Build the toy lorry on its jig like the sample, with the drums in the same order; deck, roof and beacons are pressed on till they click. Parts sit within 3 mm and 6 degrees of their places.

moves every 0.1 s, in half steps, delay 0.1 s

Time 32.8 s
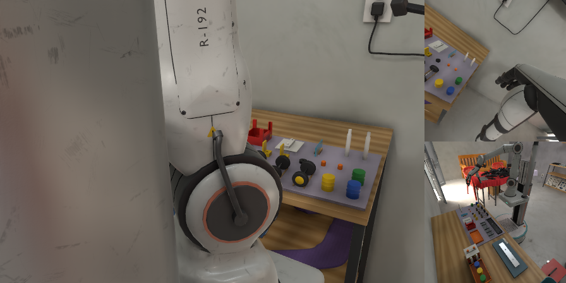C524 R603560394499600500554501584136t521485675i530648677m506649678r482650673l460647646e495466336

hold
Ri499500500m500498500
Ri497500500m500473498r500485502l500497502
Ri494500500m501437479r501441491l502469509
Ri493500499m502423446r502416458l509424494
Rm503444439r503429424l511413454
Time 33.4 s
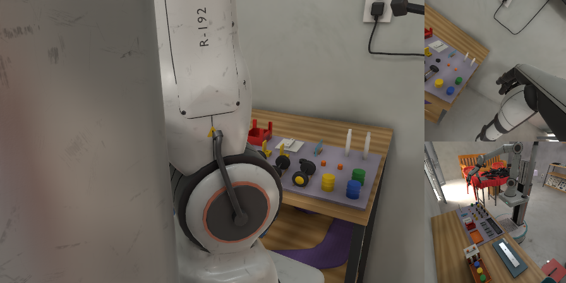C524 R603560394499600500554501584119t521485675i525648677m506601667r483608670l461627654e495466336

Rm502477456r501467433l506445432
Rm501495483r501494465l502484452
R500500500m500498491r501500492l499503479
Rm500500494r501501498l501502495
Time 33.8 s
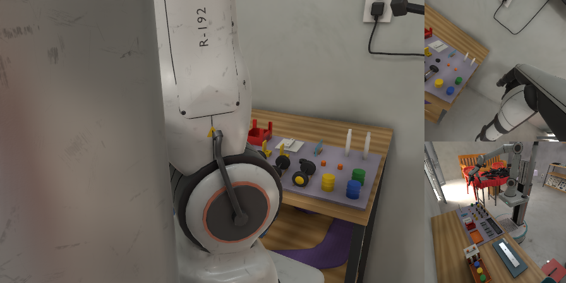C524 R603560394499600500554500584097t521484675i522643678m509562612r485557596l469554591e495466336

Rm500500495l501501496 B500503500
Rl501500497 B501511500
Rr500500499 B502521500
B502532500
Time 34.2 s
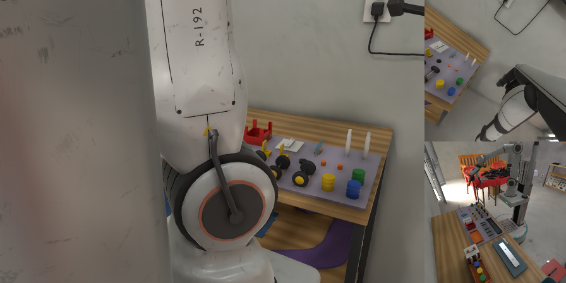C524 R601560396499600500554501584097t521484675i522643678m509562606r486557594l470555585e493466337

B503542500
B503550500
B504556500
B504561499
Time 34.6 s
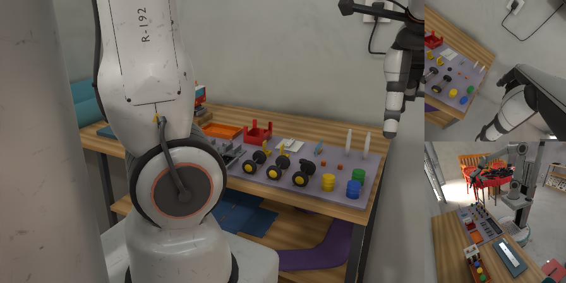C524 R585560408499600500554501584097t521484675i522643678m509562606r486557594l470555585e480466347

B505565499
B505567500
B504567500
B504564500
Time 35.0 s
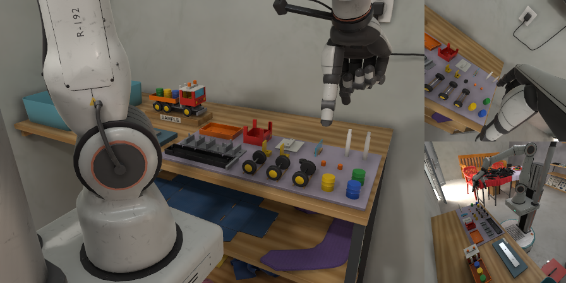C524 R562560425499600500554501584097t521484675i522643678m509562606r486557594l470555585e457466364

B504561500
B504556500
B504549499
B503540499
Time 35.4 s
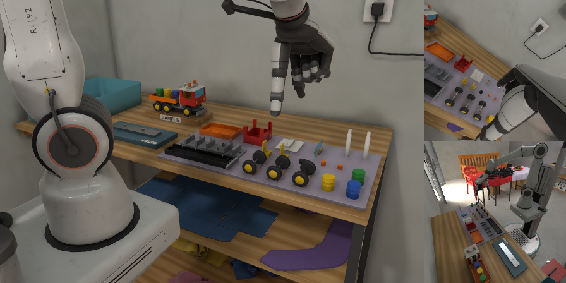C524 R541560441500600500554501584097t521484675i522643678m509562606r486557594l470555585e435466381

B502532500
B501522500
B501511500
hold
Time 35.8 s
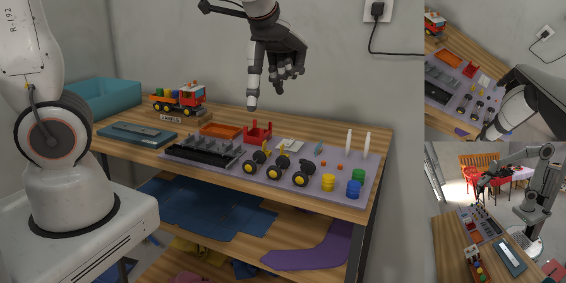C524 R532560448500600499555501584097t521484675i522643678m509562606r486557594l470555585e424466389

hold
hold
hold
R497500501i499501500
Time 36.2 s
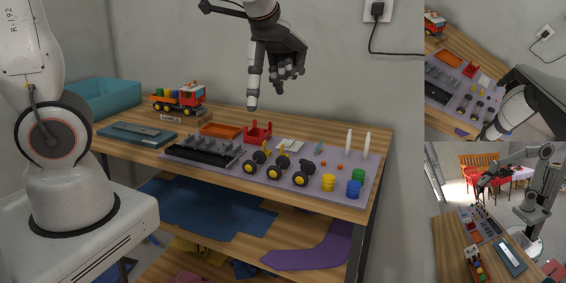C524 R532560448499600500555501584097t521484675i522643678m509562606r486557594l470555585e424466390

R490504506t500506501i500496500
R478510516t500511501i500490500
R463518528t500513501i500488500
R448526538501498498500t500513500i500489500
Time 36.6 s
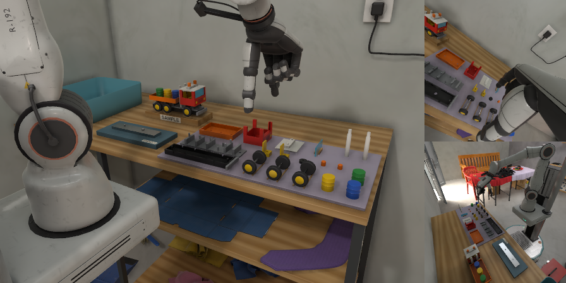C524 R529562450499600500555501584085t522493676i522635678m509562606r486557594l470555585e422466389

R434532549t500512500i500488500
R425538556503498499500t500513500i500488500
R421540560503496499500t500513500i500489500
R419540559t500512500i500488500
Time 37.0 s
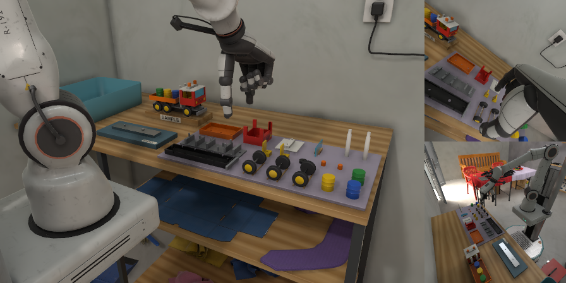C524 R514570461500600500553500585061t522509677i522620678m509562606r486557594l470555585e417467385

R418540561504498502500t500511500i500488500
R422540558504498500500t500510500i500495500
R432534552504498500500t500502500
R441528543t500508499i500489498m500500498r500500499l500500499
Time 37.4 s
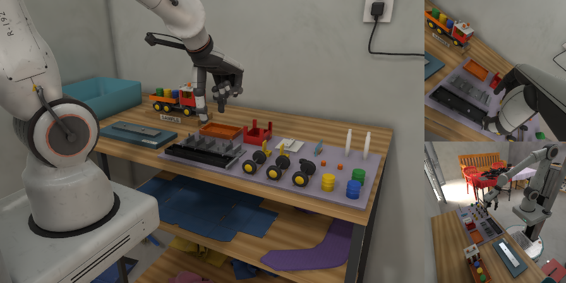C524 R497579474501600501552499585042t522522677i522609678m509562606r486557594l470555585e417468380

R457520530502498501500t499500500i500497500m501500500r500500501l501500500
R471514521t500501500m500500501r500500501
R485506510t500501501m500500501r500500501
Rt500502500
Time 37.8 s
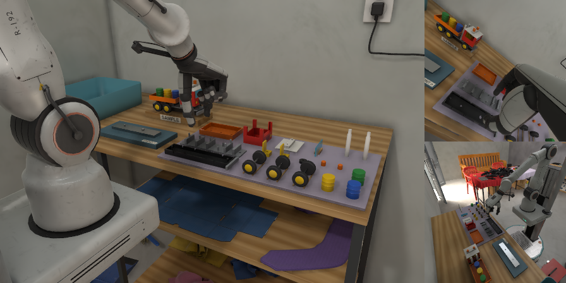C524 R489583480501600501551498586039t521524676i522606678m509562606r486557594l470555585e419467378

hold
R501498498502500501500
hold
hold
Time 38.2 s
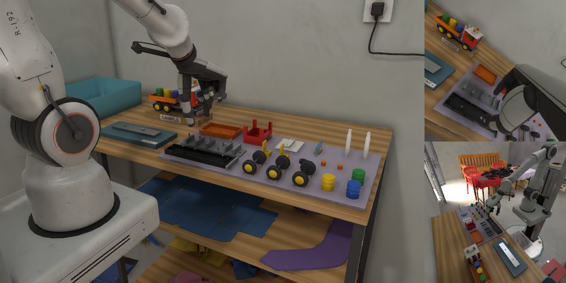C524 R489583480501600502551498586037t521526676i522606678m509562605r486557594l470555585e419467378

R500500500
hold
R500504500
R500514500e500516500
R501530498e498534499
R501544498e500542500
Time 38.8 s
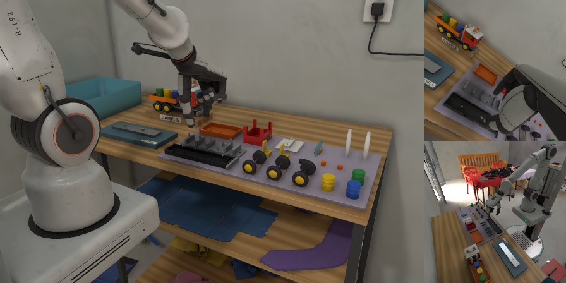C524 R489584480501600502551498586037t521526676i522606678m509562605r486557594l470555585e420468379

R500552500e503542506
R500550500e504540505
R500540500e500540500
R501536498e498540499
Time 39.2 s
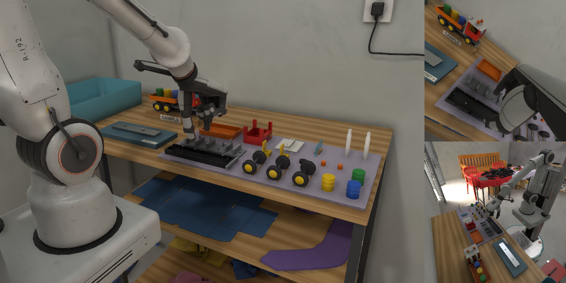C524 R489595480501600502551498586037t521526676i522606678m509562605r486557594l470555585e420477379

R501538498e498540499
R501538498e498540499
R500530500e497540496
R500518500e495536493
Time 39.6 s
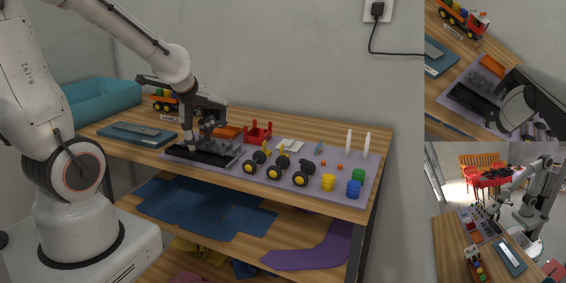C524 R489604480501600502551498586037t521526676i522606678m509562605r486557594l470555585e420486379

hold
hold
hold
hold
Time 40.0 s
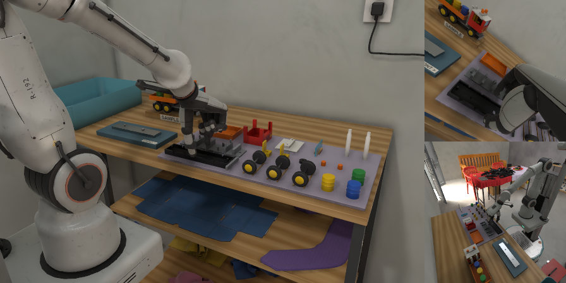C524 R489606480501600502551498586037t521526676i522606678m509562605r486557594l470555585e419491378

hold
R500510496
R500520491
R499524493
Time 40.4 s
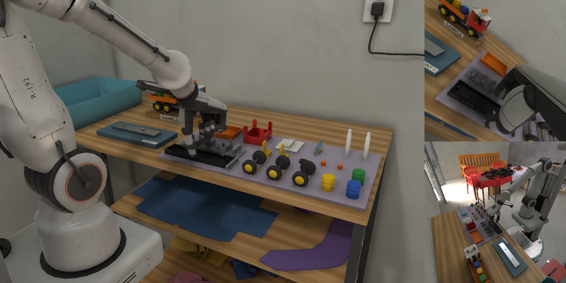C524 R489607480501600502551498586037t521526676i522606678m509562605r486557594l470555585e420491379

R501522498498500499500t500503500i499497500
R501514498t500505500i499495500
R500506500500500500500i500495500
Rt500504500i500494500
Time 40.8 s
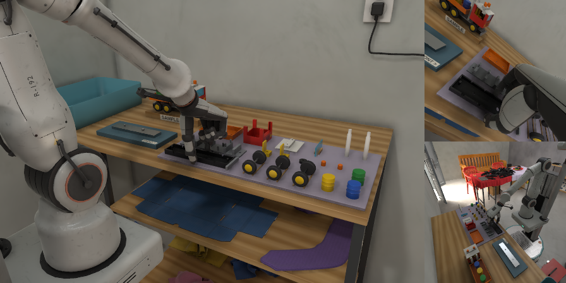C524 R489611479501600501551499586033t521528676i521604678m509562605r486557594l470555585e421490381

Rt500504500i500494500
Rt500504500i500494500
Rt501500500i500498499
Rt501505499i501494498m500500499r500500498l500500499
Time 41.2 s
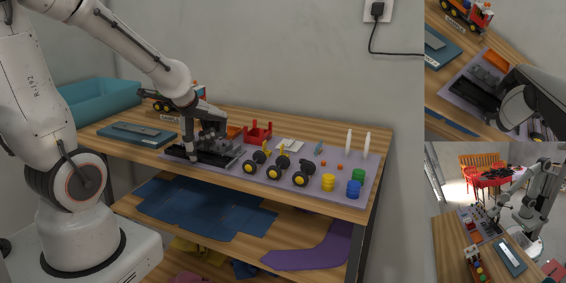C524 R489612479501600501551498586028t521531677i521600679m509562605r486557594l470555585e421490381

Rt501510498i501490497m500500495r500500496l500500496
R501498498t500513498i501487498r500500496l501500496
R500488500i501488498m500500495r500500496l501501496
R497474501m500500496r500500496l501501496
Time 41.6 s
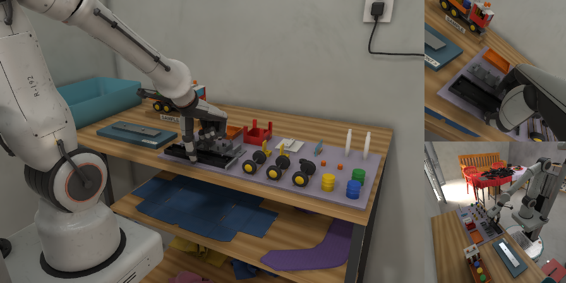C524 R489612479501600501551499586027t522532676i522598678m509562601r486557591l470555581e421490381

R489460508t501512498m500500496r500500496
R475452521m500500496r500501496l500501497
R458452541m500500496r500501496l500501497
R442460555m500500496r500501496l500501497
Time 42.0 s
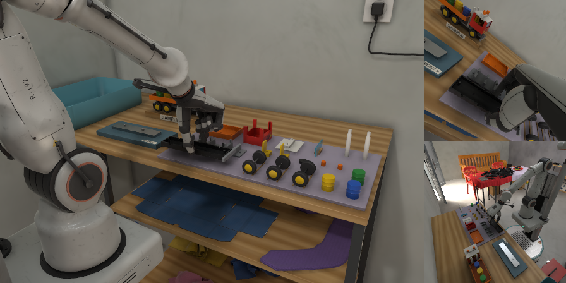C524 R486604481501600502551498586027t521532677i521598678m509562596r486557586l470557577e419491376

R431472563m500500496r499501496l500501497
R424482566
R422488570m500501497r499502498l500501498
R422492570
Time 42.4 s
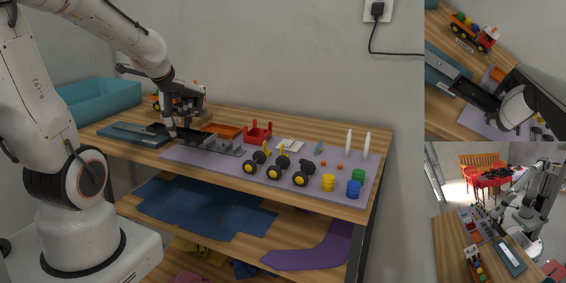C524 R472597494502600501551499586027t521532677i521598678m509562591r486558581l469558574e424491375

R422496570
R422496570m500501499r500502499
R425494569
R422494570
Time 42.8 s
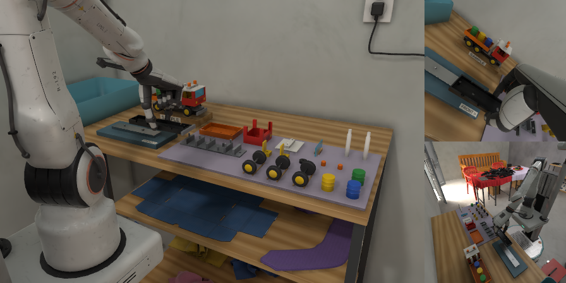C524 R455596510502600500551499586027t521532677i521598678m509563589r486560580l469559573e429489385

R423500568
R427506566
R438518558
R453528543
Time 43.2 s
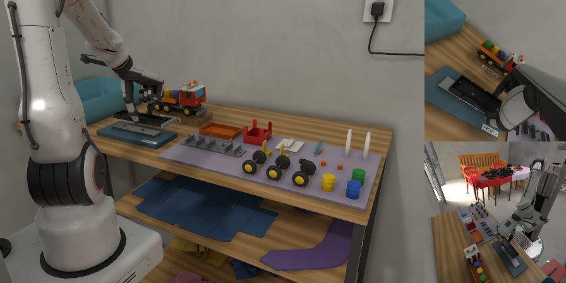C524 R438596525502600500551499586028t521532677i521598678m509564589r486561580l469559572e430489400

R472532524
R492528507
R501516498
R504504497
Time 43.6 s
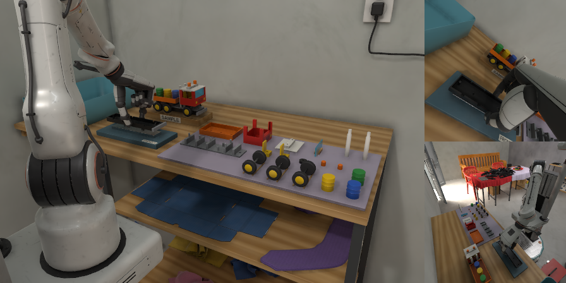C524 R431603532502600500551499586028t521532677i521598678m509564589r486561580l469559572e428491409

hold
hold
hold
hold
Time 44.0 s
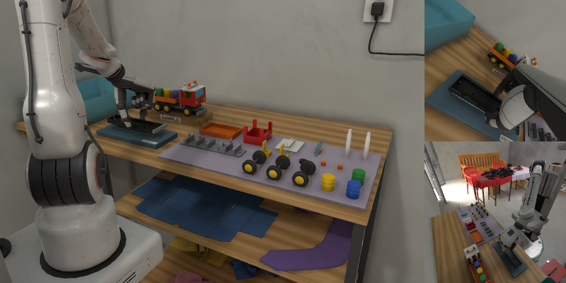C524 R431604532501600501551498586028t521532677i521598678m509564589r486561580l469559572e428491409

R502496496
R503496495
hold
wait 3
R503502499497500501500
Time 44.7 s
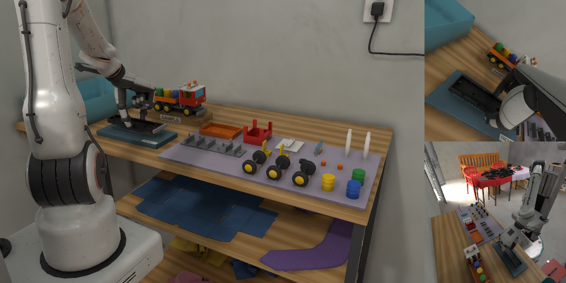C524 R431603531501600501551498586028t521532677i521598678m509564589r486561580l469559572e428491409

R503504499
R503504499
R501504498
R501504498
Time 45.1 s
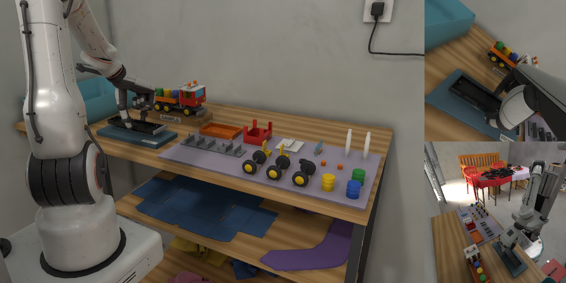C524 R431605531501600500551500586028t521532677i521598678m509564589r486561580l469559572e428491410

R501506498
R501508498
R502508496
hold
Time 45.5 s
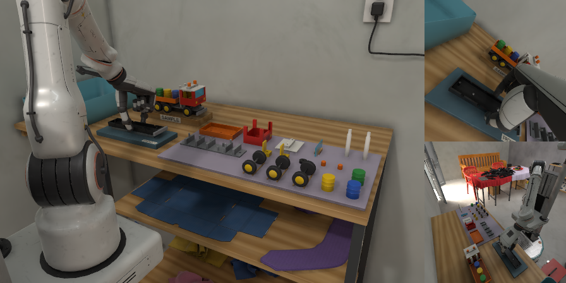C524 R431607531501600500551500586028t521532677i521598678m509564589r486561580l469559572e428491411

hold
R501500498
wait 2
R501498498t501506499i501494499
Rt500499500i500499500
R501496498i500501500
Rt500499500i500502500
Rt500499500i500502500
R501496498t500497500i500503500
R501486498t500495500i500505500m500499506r500499502l500500503
